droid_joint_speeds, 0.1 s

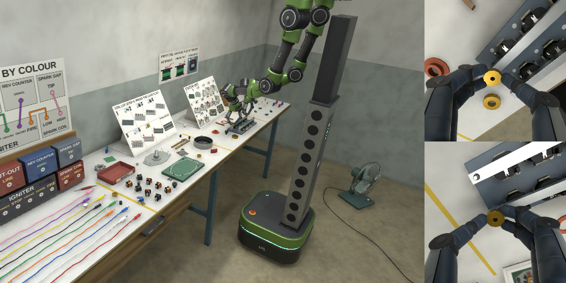R joints -21 5 70 -31 -100 -50, 430 -149 67, 2 0 -100, 29 96 1, 17, tips 0 -19 145, 12 16 146, -12 14 146. L joints -14 6 68 31 -99 51, 420 81 66, 2 0 -100, -77 -63 -2, 17, tips 0 16 145, 12 -19 145, -12 -18 146. Torso joints 844. Base. Camera -472 1907 914, 44 -78 -45, -84 -53 9

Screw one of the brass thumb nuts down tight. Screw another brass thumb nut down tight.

[0.38, 0.17, -0.23, 1.24, -0.41, 1.86, 0.98, 0.000, 0.000, 0.000, 0.000, 0.000, 0.000, 0.000, 0.000, 0.000, -0.30, 0.22, -0.31, -1.14, -0.40, -1.87, 0.98, 0.000, 0.000, 0.000, 0.000, 0.000, 0.000, 0.000, 0.000, 0.000, 0.000, 0.000, 0.000, 0.00]
